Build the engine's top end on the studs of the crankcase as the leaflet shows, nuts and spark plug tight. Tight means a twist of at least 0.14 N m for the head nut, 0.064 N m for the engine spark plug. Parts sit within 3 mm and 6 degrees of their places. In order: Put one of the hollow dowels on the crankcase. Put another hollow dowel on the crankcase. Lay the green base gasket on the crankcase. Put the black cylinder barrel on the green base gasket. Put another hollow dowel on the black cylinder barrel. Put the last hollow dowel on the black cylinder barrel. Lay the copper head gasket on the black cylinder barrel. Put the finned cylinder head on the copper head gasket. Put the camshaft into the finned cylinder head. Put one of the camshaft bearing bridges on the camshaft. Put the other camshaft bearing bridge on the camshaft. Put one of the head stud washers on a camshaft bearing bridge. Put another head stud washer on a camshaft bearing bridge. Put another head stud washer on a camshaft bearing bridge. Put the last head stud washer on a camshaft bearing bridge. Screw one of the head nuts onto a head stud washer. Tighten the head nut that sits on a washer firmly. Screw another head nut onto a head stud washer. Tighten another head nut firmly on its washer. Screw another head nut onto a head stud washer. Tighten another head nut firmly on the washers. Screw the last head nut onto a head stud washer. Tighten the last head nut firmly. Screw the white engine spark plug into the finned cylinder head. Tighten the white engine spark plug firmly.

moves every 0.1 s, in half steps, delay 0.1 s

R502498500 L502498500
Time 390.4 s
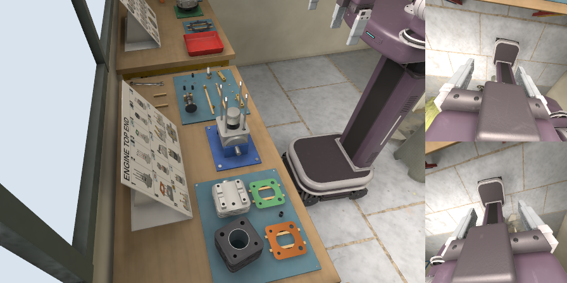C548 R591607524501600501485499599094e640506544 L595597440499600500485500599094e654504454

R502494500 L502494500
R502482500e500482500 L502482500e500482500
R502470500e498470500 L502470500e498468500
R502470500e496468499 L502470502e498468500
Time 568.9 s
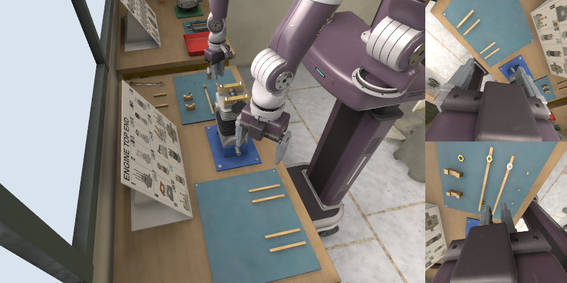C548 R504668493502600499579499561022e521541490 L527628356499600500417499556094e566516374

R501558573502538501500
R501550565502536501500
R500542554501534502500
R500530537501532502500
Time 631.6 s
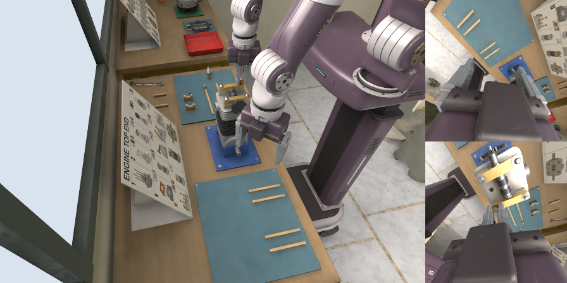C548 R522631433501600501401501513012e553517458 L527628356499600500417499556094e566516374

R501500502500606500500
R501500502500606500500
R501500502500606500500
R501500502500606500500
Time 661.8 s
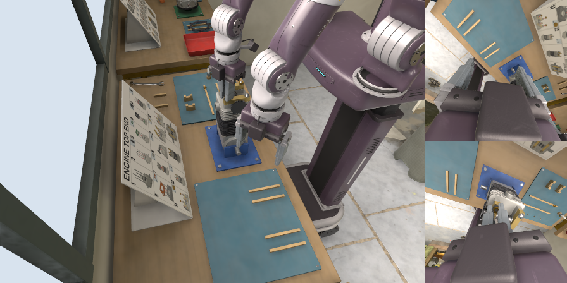C548 R509631414500600501438500579012e546525447 L527628356499600500417499556094e566516375

R503500503500606500500
R503500503500604500500
R501500502500604500500
R501500502500604500500
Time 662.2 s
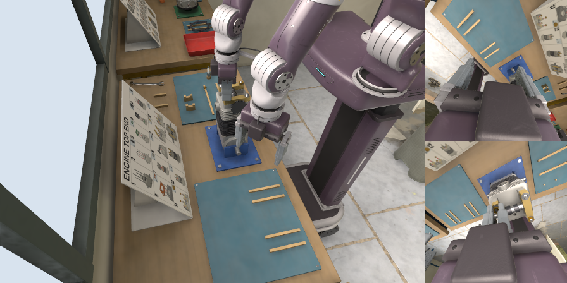C548 R509631414500600501513499599012e546525447 L527628356499600500417499556094e566516375

R501500502500604500500
R501498502500604500500
R501498502500604500500
R501498502499606502500
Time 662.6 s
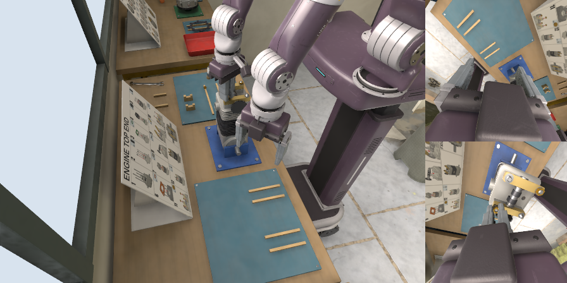C548 R509631414501600501579499561012e546525447 L527628356499600500417499556094e567516375

R501498502499604502500
R501498502500596500500
R501498502500560500500
R501498502499522502500
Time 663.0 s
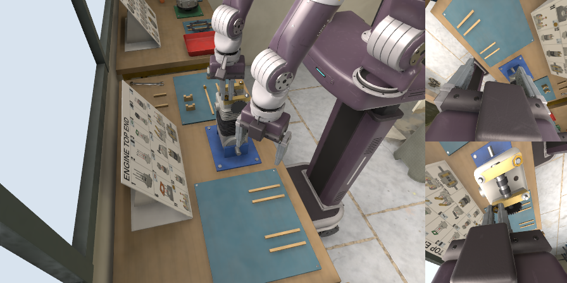C548 R509631414501600501599500488012e546525447 L527628356499600500417499556094e567516375

hold
R501498502500500500500
hold
hold
R501498502500500500510
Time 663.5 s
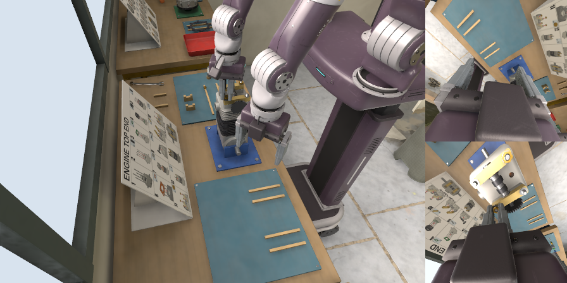C548 R509631414500600501598500479012e546525447 L527628356499600500417499556094e567516375

R501498502500500500508
hold
hold
R501498502500494500500
R501498502500456500500
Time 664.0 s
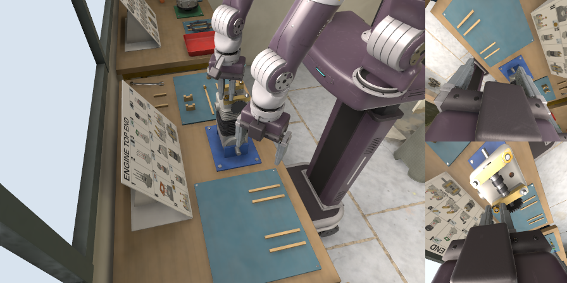C548 R509631414500600501598500479020e546525447 L527628356499600500417499556094e567516375

R501498502500416500500
R503498503500396500500
R503498503500392500500
R501500502500394500500
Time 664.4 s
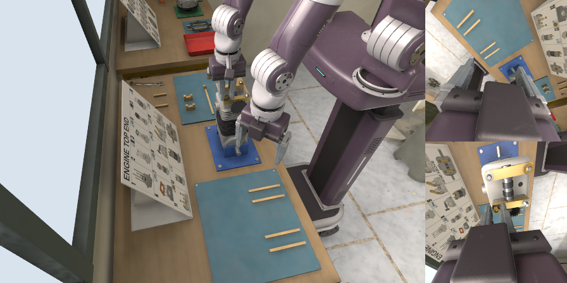C548 R509631414500600501595499531020e546525447 L527628356499600500417499556094e567516375

R501500502500394500500
R501498502500394500500
R501498502500394500500
R501498502500394500500
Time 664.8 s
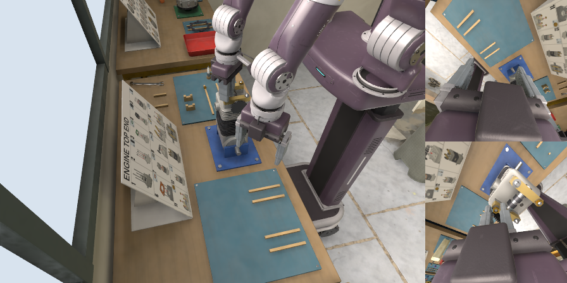C548 R509631414500600501544499590020e546525447 L527628356499600500417499556094e567516375

R501498502501392498500
R501498502501394498500
R501498502500394500500
R502498501500394500500
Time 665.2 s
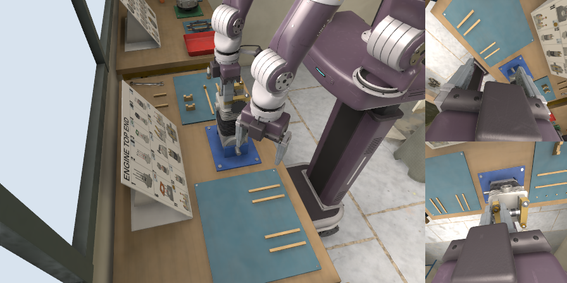C548 R509631414501600501466499594020e546525447 L527628356499600500417499556094e567516375

R502498501500394500500
R501498502500394500500
R501498502500394500500
R501498502500392500500
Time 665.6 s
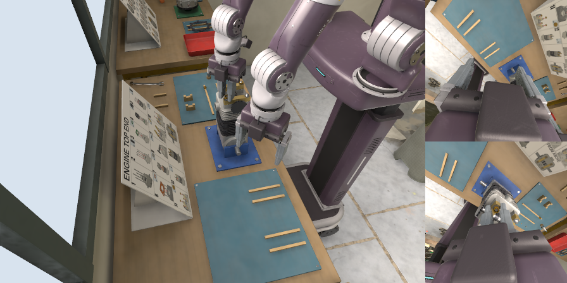C548 R509631414501600501409500541020e546525447 L527628356499600500417499556094e567516375

R501498502499392502500
R501498502499394502500
R503498503500394500500
R503498503500394500500
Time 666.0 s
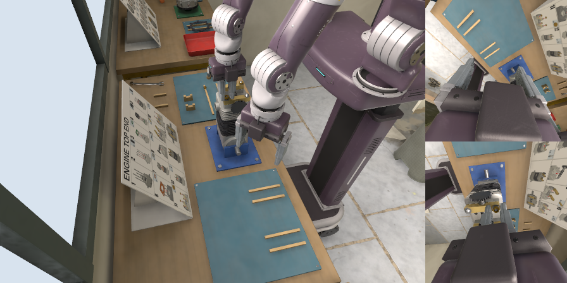C548 R509631414500600501408500462020e546525447 L527628356499600500417499556094e567516375

R501498502500394500500
R501498502500394500500
R501498502500394500500
R501498502500394500500
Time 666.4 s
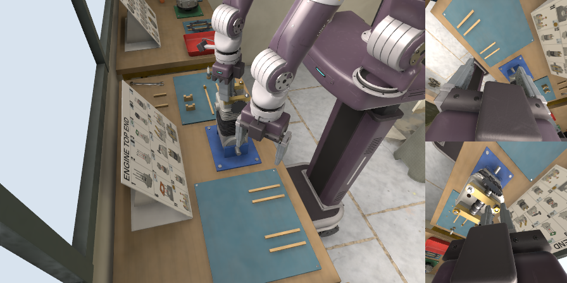C548 R509631414500600501464501407020e546525447 L527628356499600500417499556094e567516375

R502498501500400500500
R502498501500438500500
R501498502
hold
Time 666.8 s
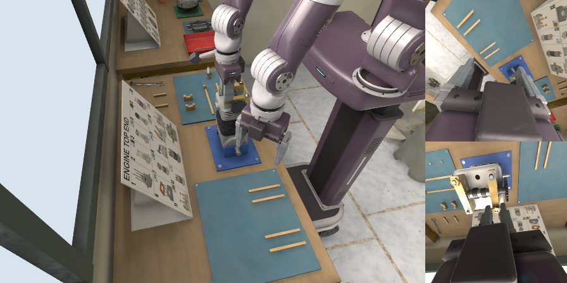C548 R509631414501600501529501404020e546525447 L527628356499600500417499556094e567516375

R501498502499500502493
hold
R501498502500500500495
hold
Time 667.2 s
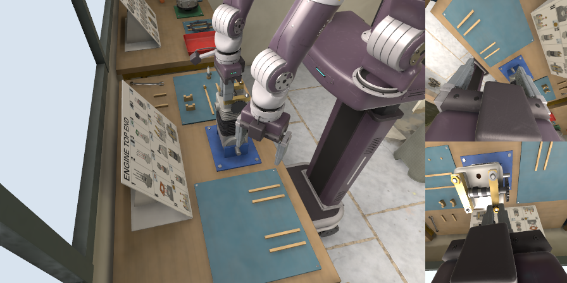C548 R509631414500600501530501405013e546525447 L527628356499600500417499556094e567516375

R501498502498508499496
R501498502498546499500
R501498502500584500500
R501500502500602500500
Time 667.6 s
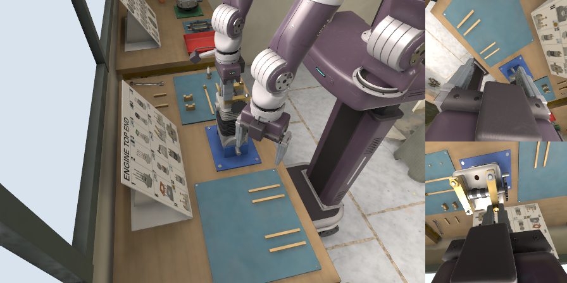C548 R509631414500600501516501401012e546525447 L527628356499600500417499556094e567516374

R501500502500606500500
R501500502500606500500
R501500502500606500500
R501500502500608500500
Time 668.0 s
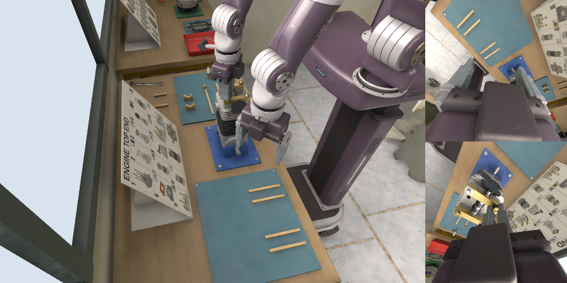C548 R509631414500600501442501419012e546525447 L527628356499600500417499556094e566516374

R501500502500608500500
R501500502500606500500
R501500502500606500500
R501500502500606500500
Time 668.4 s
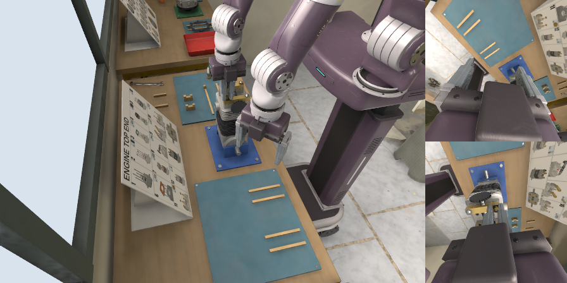C548 R509631414500600501401500486012e546525447 L527628356499600500417499556094e566516374

R501500502500606500500
R501500502500606500500
R501500502500606500500
R501500502499606502500
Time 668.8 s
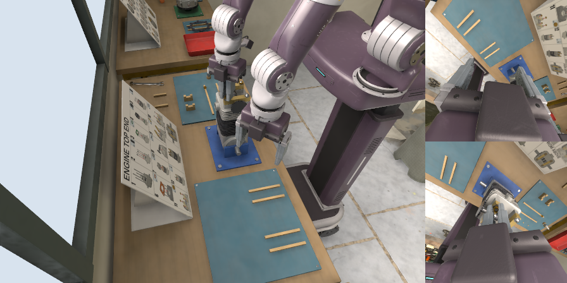C548 R509631414500600501421500562012e546525447 L527628356499600500417499556094e566516374

R501500502499606502500
R501500502498608499500
R501500502498608499500
R501500502500606500500
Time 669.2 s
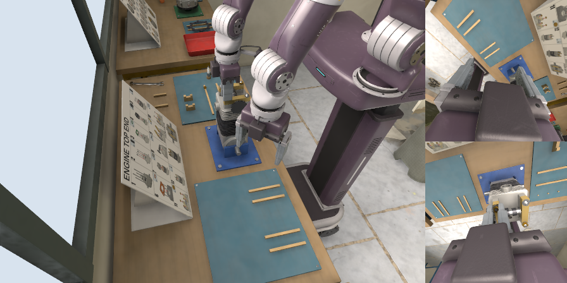C548 R509631414500600501490499600012e546525447 L527628356499600500417499556094e566516374

R501500502500606500500
R501500502499606502500
R501500502499606502500
R501500502500606500500
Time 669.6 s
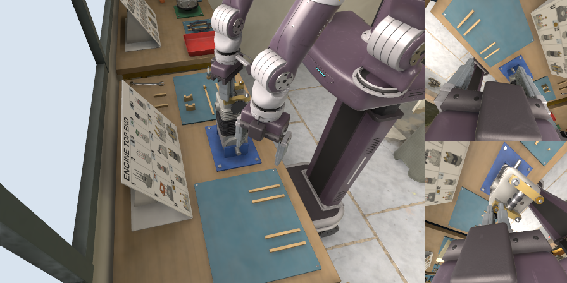C548 R509631414500600501565499576012e546526447 L527628356499600500417499556094e566516374

R501500502500606500500
R501500502499606502500
R501500502499600502510
R501500502500562500508
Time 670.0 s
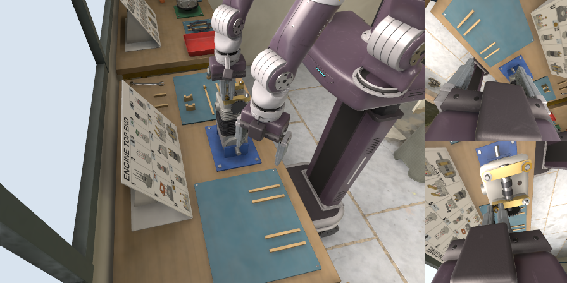C548 R509631414500600501600500506012e546526447 L527628356499600500417499556094e566516375

hold
R501498502499502502500
hold
hold
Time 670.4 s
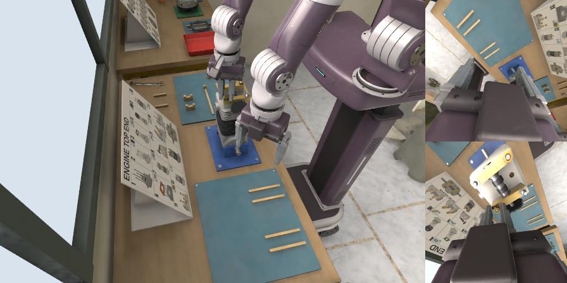C548 R509632414500600501598500479020e546526447 L527628356499600500417499556094e567516375

hold
hold
hold
R501498502500456500500
R501498502500412500500
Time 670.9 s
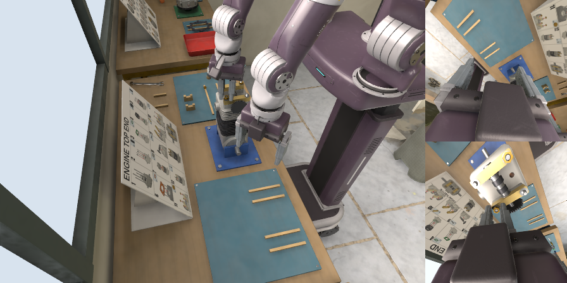C548 R509632414500600501599500483020e546526447 L527628356499600500417499556094e567516375

R501498502500394500500
R501498502500394500500
R501498502500392500500
R501498502501392498500
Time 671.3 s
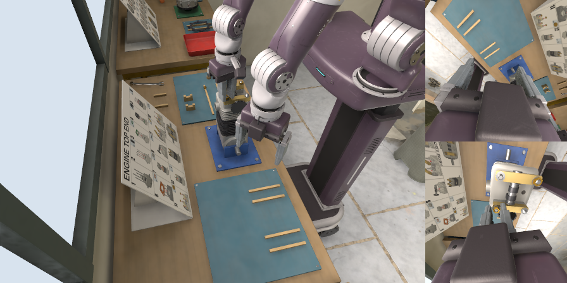C548 R509631414500600501582500557020e546525447 L527628356499600500417499556094e567516375

R501498502501394498500
R501498502500394500500
R503498503500394500500
R504498501500394500500
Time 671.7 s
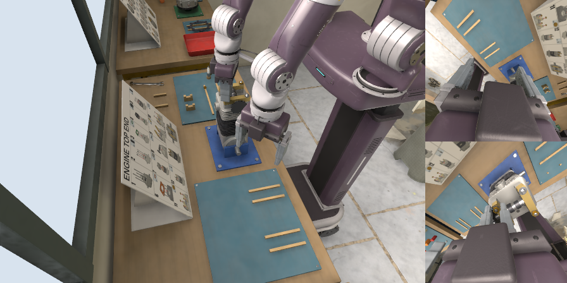C548 R509631414500600501515499599020e546525447 L527628356499600500417499556094e567516375

R502498501500394500500
R501498502500394500500
R501500502500394500500
R501500502500394500500
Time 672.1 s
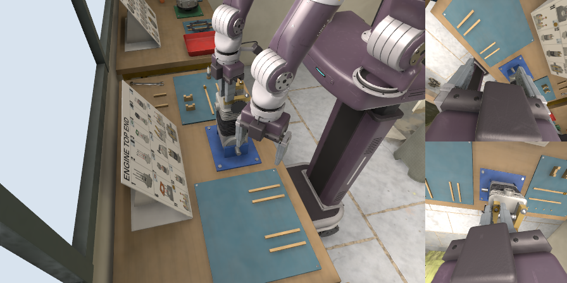C548 R509631414500600501439499580020e546525447 L527628356499600500417499556094e567516375

R501498502500392500500
R501498502500394500500
R501498502500394500500
R501498502500394500500
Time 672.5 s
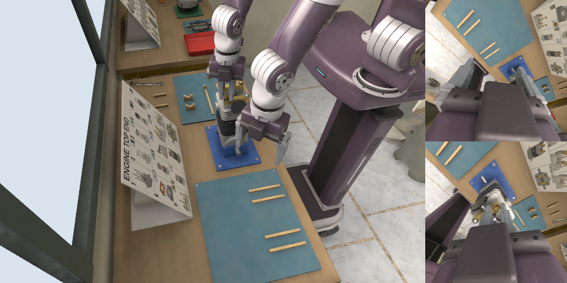C548 R509631414501600501401500511020e546526447 L527628356499600500417499556094e567516375

R501498502500394500500
R501498502499394502500
R501498502499394502500
R503498503500392500500
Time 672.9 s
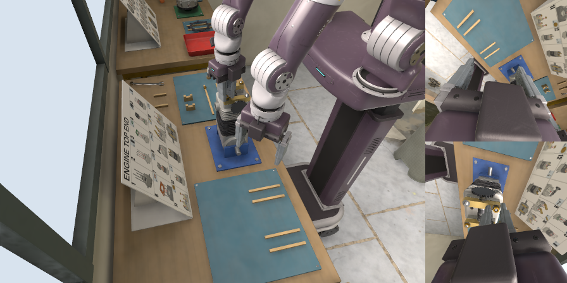C548 R509631414500600501423501436020e546525447 L527628356499600500417499556094e567516375

R501498502500394500500
R501498502500394500500
R501500502500394500500
R502500501500402500500
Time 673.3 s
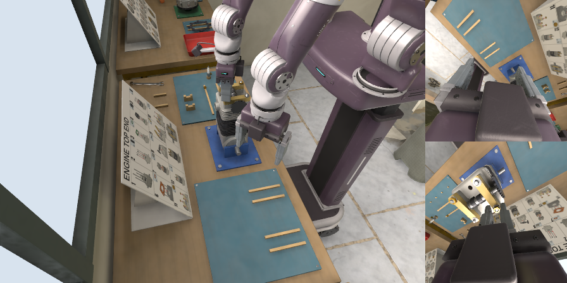C548 R509631414501600501493501400020e546526447 L527628356499600500417499556094e567516375

R502498501499438502500
hold
R503498503500496500500
R501498502500500500493
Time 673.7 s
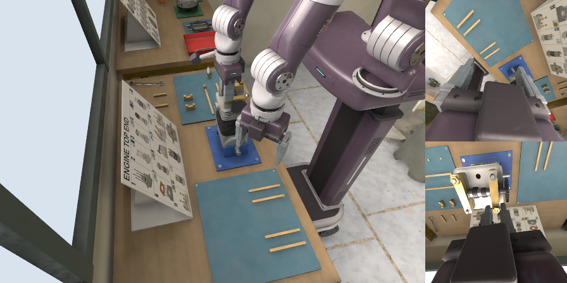C548 R509631414500600501530501405020e546525447 L527628356499600500417499556094e567516375

hold
R501498502500502500495
hold
R501498502500508500495
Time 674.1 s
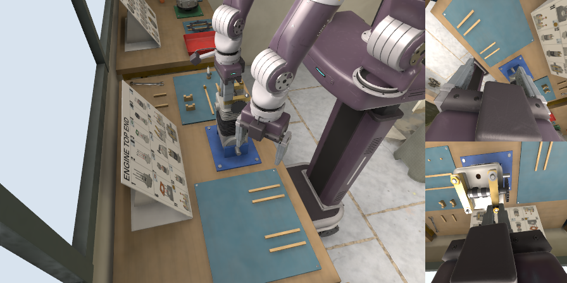C548 R509631414500600501530501405012e546526447 L527628356499600500417499556094e567516375

R501498502500544500504
R501498502500584500500
R501498502500602500500
R501498502500606500500
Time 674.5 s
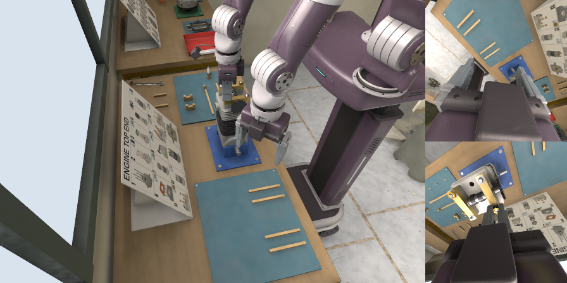C548 R509631414500600501488501401012e546526447 L527628356499600500417499556094e567516375

R501498502499606502500
R501498502499606502500
R501498504498608499500
R501498504498608499500
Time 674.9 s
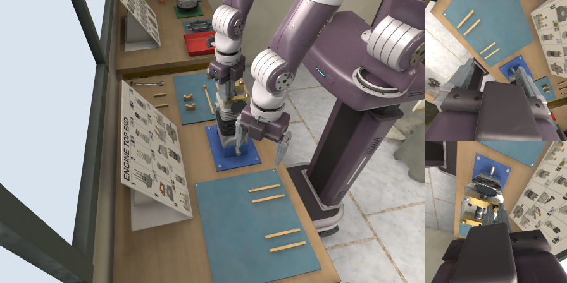C548 R509631414500600501420501440012e546526447 L527628356499600500417499556094e567516374

R501498504500608500500
R501498504500606500500
R501498502500606500500
R501498502500606500500
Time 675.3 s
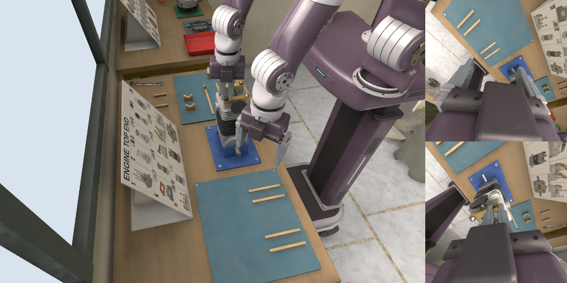C548 R509631414500600501401500516012e546526447 L527628356499600500417499556094e567516375

R501498502500606500500
R501500502500608500500
R501500502500606500500
R501500502500606500500
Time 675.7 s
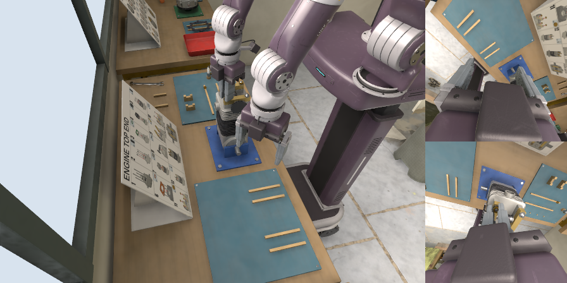C548 R509632414500600501444499583012e546526447 L527628356499600500417499556094e567516375

R501500502500606500500
R501500502500606500500
R501500502499606502500
R501500502499608502500
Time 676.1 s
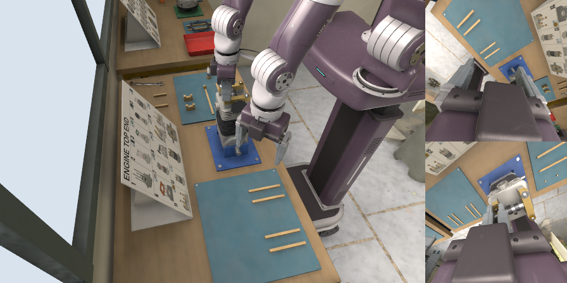C548 R509632414501600501520499598012e546526447 L527628356499600500417499556094e566516374

R501500502498608499500
R501500502498606499500
R501500502499606502500
R501500502499606502500
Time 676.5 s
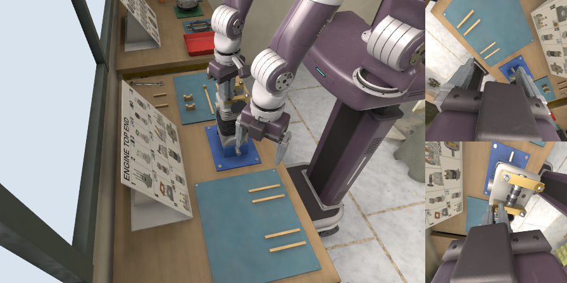C548 R509632414501600501585499553012e546526447 L527628356499600500417499556094e566516374

R501500502500606500500
R501500502500598500510
R501500502500562500508
hold
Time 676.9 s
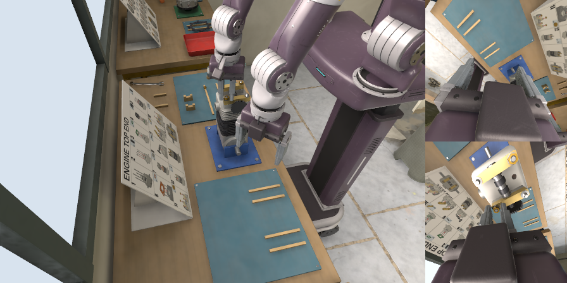C548 R509632414500600501598500482022e546526447 L527628356499600500417499556094e566516374

hold
hold
hold
hold
R501498502500456500500
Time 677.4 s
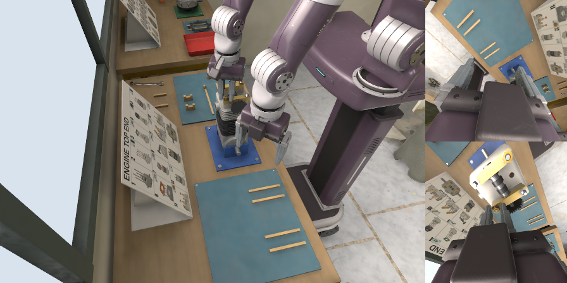C548 R509632414501600501598500479020e546526447 L527628356499600500417499556094e567516375

R501498502500410500500
R501498502500394500500
R501498502500394500500
R501498502500394500500
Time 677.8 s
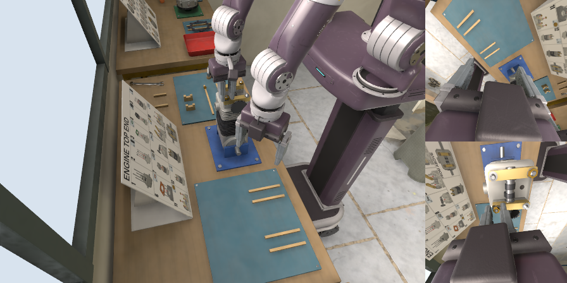C548 R509632414500600501592499540020e546526447 L527628356499600500417499556094e567516375

R501498502498394499500
R503498503500394500500
R503498503500394500500
R502498501500394500500
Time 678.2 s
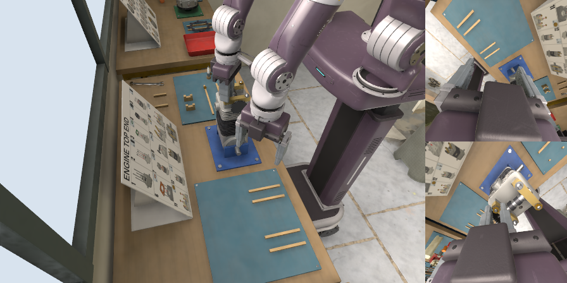C548 R509632414500600501535499594020e546526447 L527628356499600500417499556094e567516375

R499498502500392500500
R501498502500392500500
R501498502500394500500
R501498502500394500500
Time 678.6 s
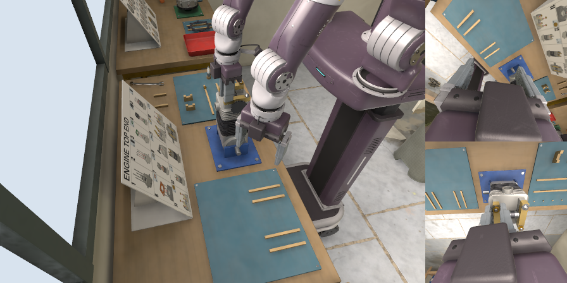C548 R509632414500600501456499590020e546526447 L527628356499600500417499556094e567516375

R501498502500394500500
R501498502500394500500
R501498502502394501500
R501500502502394501500
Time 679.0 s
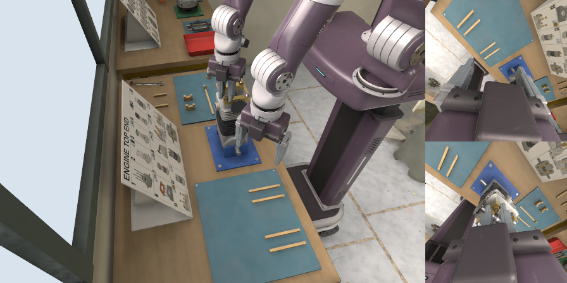C548 R509632414500600501405500531020e546526447 L527628356499600500417499556094e567516375

R504500501500394500500
R502498501500392500500
R501498502500392500500
R501498502500394500500
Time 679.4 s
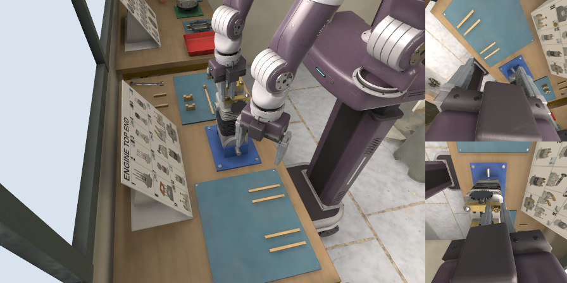C548 R509632414500600501412501453020e546526447 L527628356499600500417499556094e567516375

R501498502500394500500
R501498502500394500500
R501498502500394500500
R503498503500394500500
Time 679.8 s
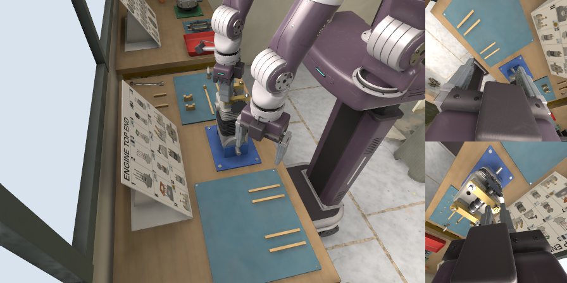C548 R509632414500600501473502404020e546526447 L527628356499600500417499556094e567516375

R503498503498402499500
R501500502498438499500
hold
hold
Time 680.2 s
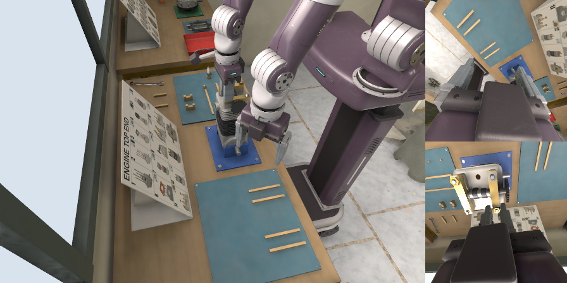C548 R509632414501600501530501405020e546526447 L527628356499600500417499556094e567516375

R501498502500500500493
hold
R501498502499500502495
hold
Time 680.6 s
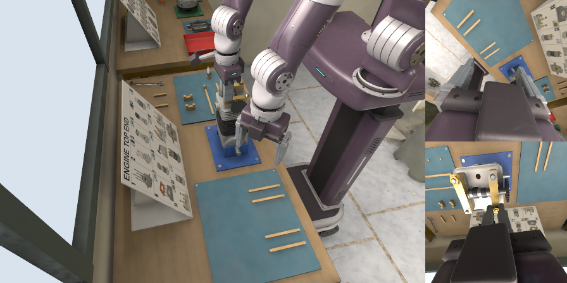C548 R509632414501600501530501405013e546526447 L527628356499600500417499556094e567516374

R501498502500508500495
R501498502500546500504
R501498502500586500500
R501498502500604500500
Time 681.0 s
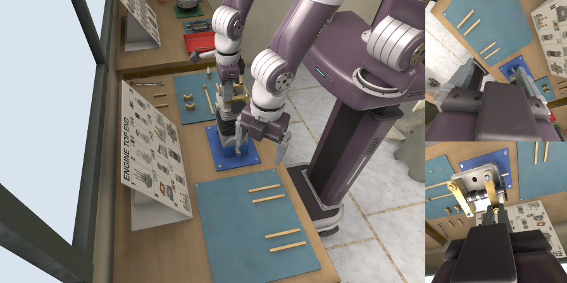C548 R509632414500600501507501400012e546526447 L527628356499600500417499556094e567516375

R501498502500606500500
R501498502500606500500
R501498502500606500500
R501498502500606500500
